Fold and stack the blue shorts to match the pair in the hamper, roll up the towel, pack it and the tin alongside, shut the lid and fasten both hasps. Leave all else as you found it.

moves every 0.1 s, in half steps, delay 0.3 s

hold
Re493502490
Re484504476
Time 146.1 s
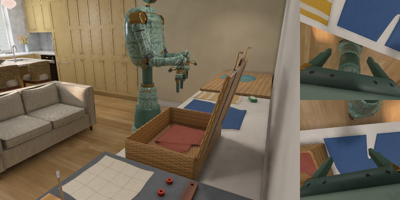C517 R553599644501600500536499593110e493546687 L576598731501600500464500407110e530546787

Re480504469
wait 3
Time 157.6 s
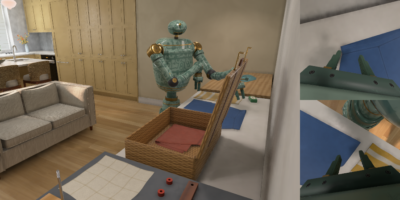C517 R605624735500600500480500598055e545596704 L678624663522591464414500448054e639590748

R500534502e510538485 L500534502e489550491
R500526502502500500500e514532482 L498522500e487546486
R500514500e509518489 Le489526489
Re502506498
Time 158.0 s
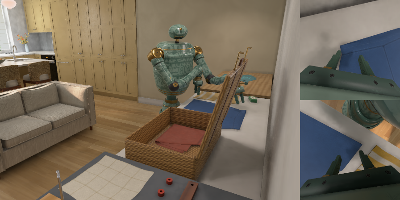C517 R605633735500600500480500598055e547605702 L678633663522591464414500448054e638601747

hold
hold
hold
R498510500 L503510494504500502500
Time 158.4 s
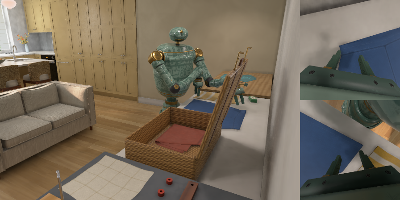C517 R605635735500600501480499598055e548609700 L678635663522591464414500448054e635607745

R496520502 L505520489509500505500
R498528502 L508528483513500508500
R498532500 L508532481515500508500
R498534502498500500500 L510534481515500508500
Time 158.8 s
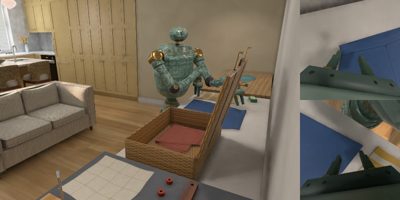C517 R605637735500600501480499598055e548610700 L678636662521592466414500448054e636607744

R498534504 L508532481515500510500
R498530504 L508526483513500508500
R498524502 L506520487509500505500
R498514500 L503512494505500505500
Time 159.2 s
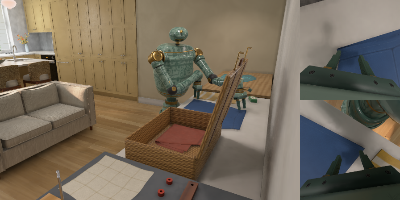C517 R605643736500600500480500598055e544614705 L680643658515596476415501448054e640598737

L500502498502500502500
hold
L500500500
hold
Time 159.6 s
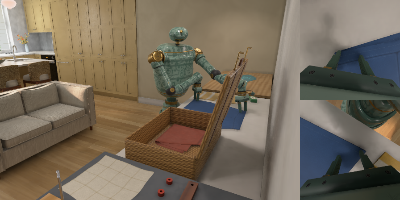C517 R604648736500600500480500598055e541617709 L681647656511598483414500448054e643587730

hold
R498502502 L500502500
R498504502 L500504500
R500506500 L500504500
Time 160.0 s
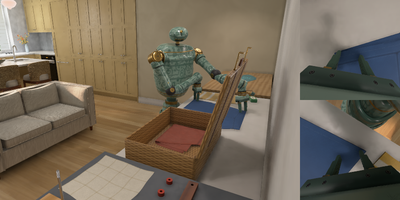C517 R604648736500600500480500598055e541617709 L681647656511598483415500448054e643587730

R500504500 L500506500
R500504500 L500506500
R500504500 L500504498
R500506500 L500504498
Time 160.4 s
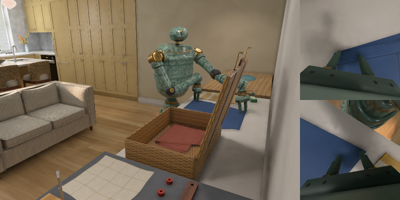C517 R604649736500600500480500598055e540617710 L682648656511598482415500448054e643586730

R500506502 L500506500
R500506502 L500506500
R500506500
hold
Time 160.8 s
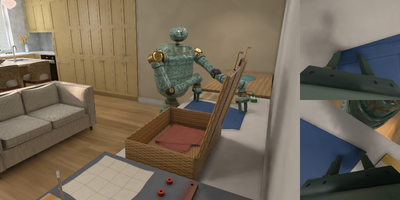C517 R604650736500600500480500598055e540618711 L682649655511598483415500448054e644585729

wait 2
R500506500500500502495 L498506500500500500495
R500504498 L496506498
R500504496500500500493 L496506498500500500490
R499506494 L494506497
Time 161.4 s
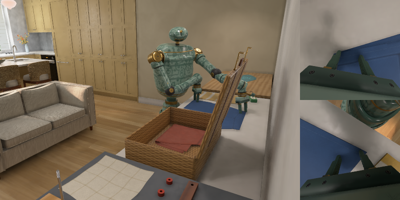C517 R604650736500600500480500598055e540618711 L682649655511598483415500448054e644584729

R499504494500500500494 L494506499500498500494
R501504492 L494506497
R501506494500500500494 L494506497500500500494
R501506492 L494506497
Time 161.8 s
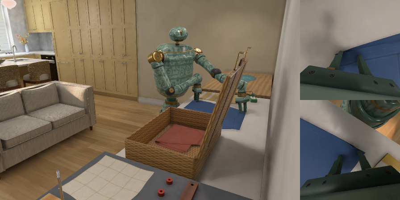C517 R604650735500600500480500598045e540618711 L681649655511598483414500448044e643584728

R499504494500500500495 L494506499500500500495
R499504492 L494506497
R501506494500500502494 L494506497500500500494
R501506492 L492506497
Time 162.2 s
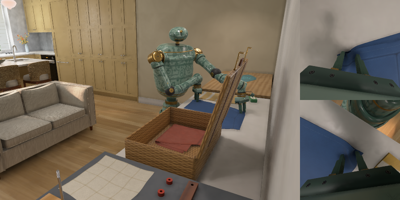C517 R605650734500600500480500598033e540618711 L680649654511598483415501448033e643584728

R501504494500500500494 L494506499500500500494
R501504492 L494508499
R499506494500500500494 L494508499500500502495
R499506492 L494506497
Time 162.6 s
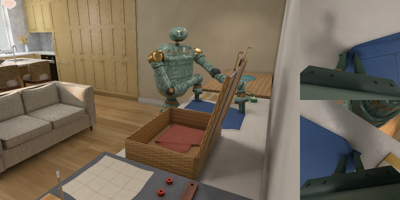C517 R605650733499600500480500598023e540618710 L679649653512598482415501448022e642584728

R501504494500502502497 L494506497500500500496
R501504492 L494506497
R501506494500500500495 L494506499
R499506492 L494506499
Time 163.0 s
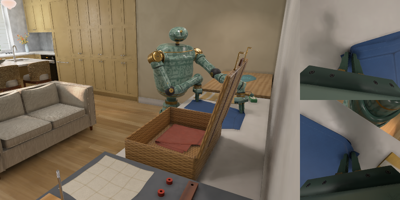C517 R605650732500600501480499598011e539618710 L678649653511598482415500448012e642583727

R499504494 L494506497
hold
L496506500
R500506498
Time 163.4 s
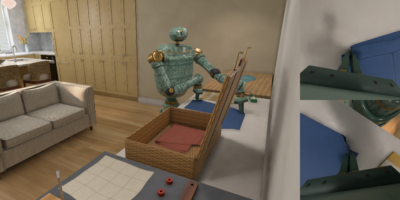C517 R605650731500600501480499598004e539618710 L678649653512598482415501448007e641584727

hold
hold
R500504498
hold
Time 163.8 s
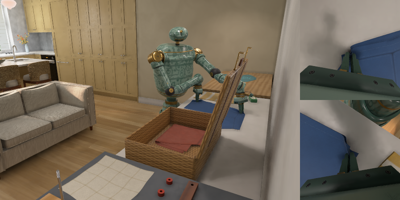C517 R605650731500600501481499598004e539618710 L677649652512598482415501448007e641583727

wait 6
L500500500500500500500
hold
hold
R500504498498500500500
hold
L500500500
hold
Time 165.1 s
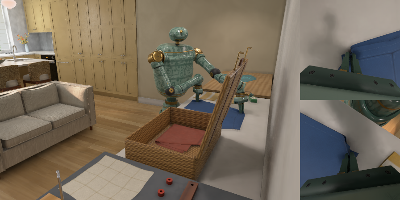C517 R605650731500600501481499598004e540617710 L677649652512598482415501448007e641584727

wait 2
L500500500500500500503
hold
L500500500500500500495
L500500500500500500495
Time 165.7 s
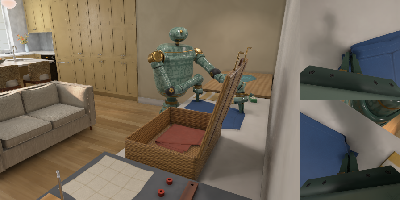C517 R605650731500600500481500598004e540617710 L677649652512598482415501448007e641584727

hold
hold
hold
hold
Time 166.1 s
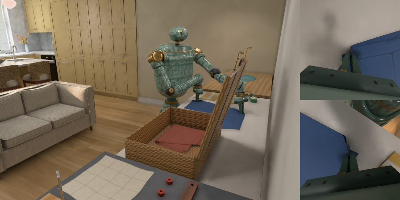C517 R605650730500600500481500598004e540617710 L677649652512598482415501448005e641584727

L500500500500500500490
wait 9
R498496496502502498500 L498502500
R497484494503506494500 L498504500498498500500
R497476494505508491500 L496500500496496500500
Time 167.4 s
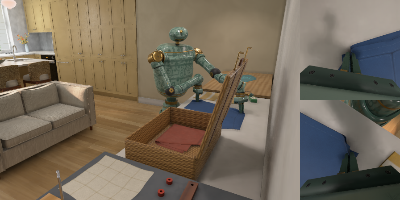C517 R605650730500600500481500598004e540617710 L677649652512598482415501448005e641583727

R495470491505508491500 L498494502
R493466489507510491500 L498492500498498500500
R494462485507510489500 L498490498496496500500
R494462483508512487500 L496488498496496500500
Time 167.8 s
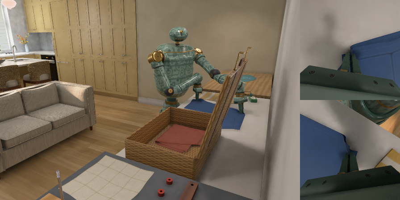C517 R605646729505600503485498599004e538618709 L677649652512597481415500447005e641585728

R492460483508512487500 L498486500496496500500
R490458481510512487500e482500480 L498484498496496500500
R489456477510512487500e482500478 L498486498496496500500
R487454472510514487500 L496484496496496500500
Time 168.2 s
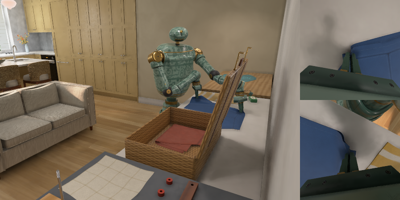C517 R604638726514599508492493599004e534619706 L677647652513597479417499445005e640588729

R487454472510514485500 L496484498494494497500
R487454472510512485500 L496484498494494497500
R485454470510512485500 L496486498494494499500
R486454466510514487500 L496484496494494499500
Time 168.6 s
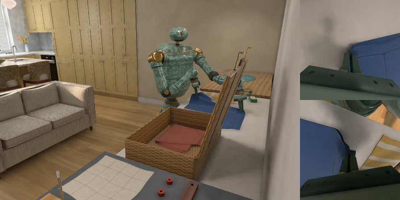C517 R601629720525596513500487599004e531619703 L676643651514596477418498442005e639590730

R484456464512514487500 L496484496492492499500
R482456462512512485500 L495484493492490499500
R481456459510512485500 L495484493492490499500
R481458457510512487500 L495484493492492499500
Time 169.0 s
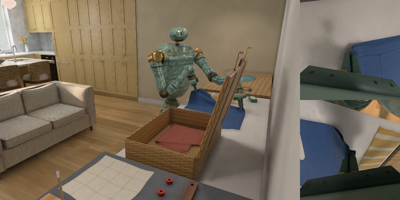C517 R598619714536592517507479597004e527620701 L675640650516595473421496439005e638593732

R481460457510510487500 L496486496492492499500
R481464457509510489500 L496486496494492499500
R481466459507510489500 L495486493494494499500
R482468462507510489500 L495486493494494499500
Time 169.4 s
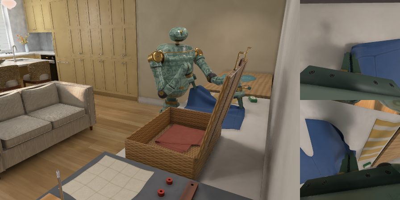C517 R594610705547586521513470594004e524620699 L674637649518593468425492434005e636595732

R484470464507510491500 L495490495494494499500
R486472466507508493500 L496490498494494499500
R487478472507506493500 L496492498
R492486485 L498494498498498500500
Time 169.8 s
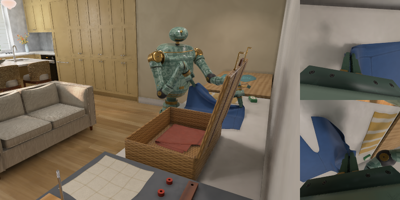C517 R591603696556580523516463591004e522620697 L674635648520592466428490431005e635596733

R496494496
hold
hold
R500500502
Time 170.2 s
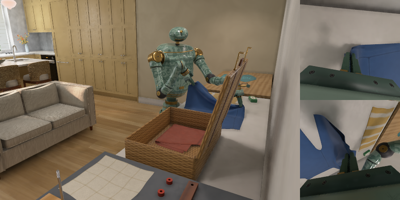C517 R588599691560577523518459589004e521619695 L673633647521591464430488430005e634597733

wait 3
B501499500
B504493500
B508486500
B513478500
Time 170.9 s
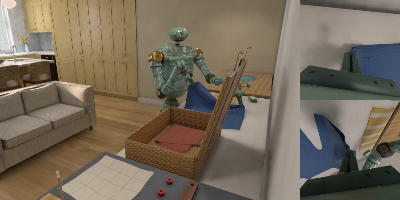C517 R589599691560577523518459589004e521619694 L673633647521591464430488430005e634597733

B517471500
B521465500
B523462500
B525460500
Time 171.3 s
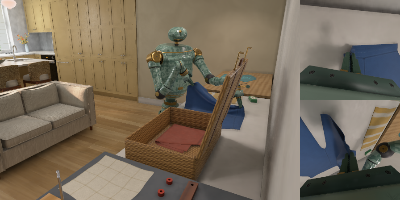C517 R585599684559577523518459589004e518619689 L669633640521591464430488430005e631597727

B525458500
B524460501
B522463501
B520467500
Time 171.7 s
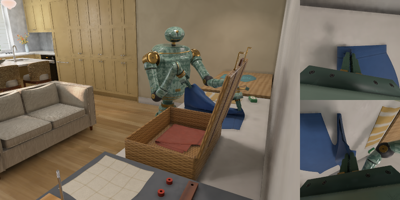C517 R576599667560577523518459589004e510619673 L661633623521591464430488430005e623597711

B516473500
B512480500
B507488500
hold
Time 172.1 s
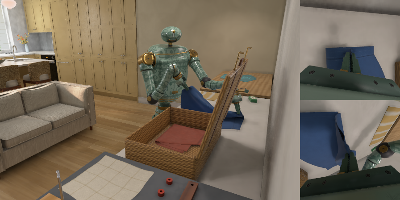C517 R568599652560577524518459589004e501619656 L653633607521591464430489430005e614597695

hold
hold
hold
hold
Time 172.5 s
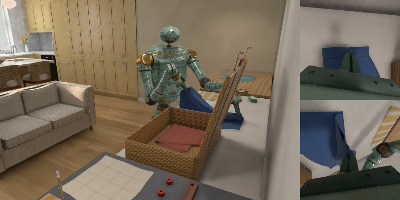C517 R566599647560577524518459589004e498619650 L651633603521591464430488430005e611597689

hold
hold
hold
hold
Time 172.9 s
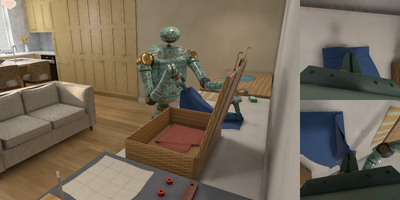C517 R566599647560577524518459589004e498619650 L651633603521591464430488430005e611597689

hold
hold
hold
hold
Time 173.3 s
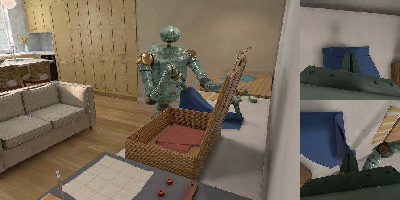C517 R566599648559577524518459589004e498619651 L651633603521591464430488430005e611597689

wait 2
R498500500
R493504491500504502500 L498500500500496502500
R484508482497510506500 L496502498500494502500
R479512475495514507500 L497504494500492504500
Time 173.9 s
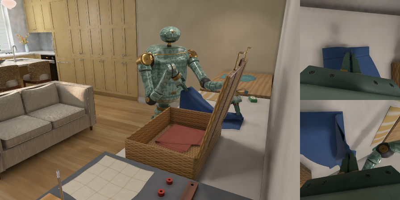C517 R566599648559577524518459589004e498619651 L651633603521591464430488430005e611597689

R477514471495516509500 L497504494500490504500
R475520469495518509500 L495504493500488504500
R472524466495518511500 L495506493500488504500
R470528464493520511500 L495506493499488506500
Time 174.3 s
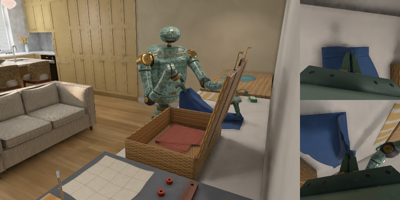C517 R564601644558579519524461589004e495619649 L650634603521591465433487427005e611596688

R470530464492522513500 L495508493499486506500
R472534464492522513500 L495508493499486506500
R472538466492522513500e469504508 L495508493499486506500
R472542466495524511500 L495510493499484506500
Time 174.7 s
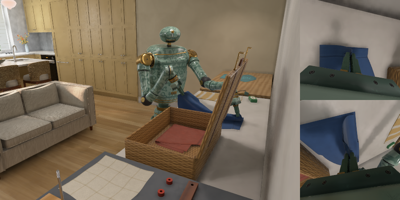C517 R558606637554584508539467586004e489619649 L649635601520592466440485422005e611594686

R473544471497524512500 L495512493497484506500
R477546473499522510500 L497510494497486506500
R479548473499522508500 L496512496499486506500
R479552475501522508500 L496512496499486506500
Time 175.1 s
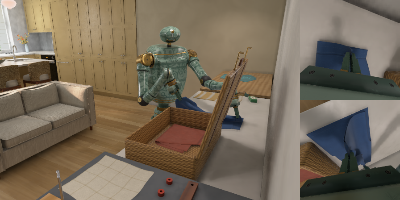C517 R553614629547588496555475580004e483620651 L648638600520593468449482416005e610591684

R480556478501520508500e502514551 L496512496497486506500
R482556482501518506500e506512551 L496512496497486506500
R484556484501518506500e512510552 L496512498500486504500
R486554484501518506500e516508550 L498512498500488504500
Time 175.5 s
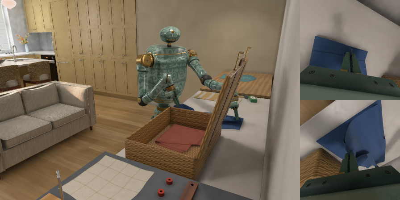C517 R548625623540591489568478570004e482624661 L648641598519593469459479411005e611588683

R489550487501516506500e517506544 L498510498500490504500
R491544491501514506500 L498510500500490504500
R493536493500512504500 L498506498498492504500
R495522495 L498502500500496502500
